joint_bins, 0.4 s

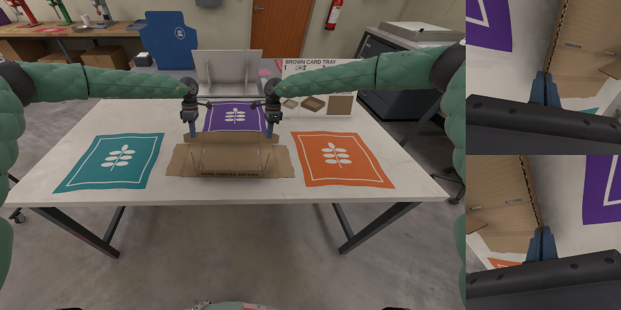R joints 102 33 -121 89 -65 76 -44, 807 -173 45, -29 1 -96, 96 0 -29, 2. L joints 97 35 -114 88 -71 82 -44, 813 187 46, -29 0 -96, -96 3 29, 2. Torso joints 645. Base. Head 0 45. Camera 148 0 586, 70 0 -71, 0 -100 0

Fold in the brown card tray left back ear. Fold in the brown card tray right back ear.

129 127 126 128 129 127 133 0 128 128 128 128 129 127 131 0 129 128 128 128 128 128
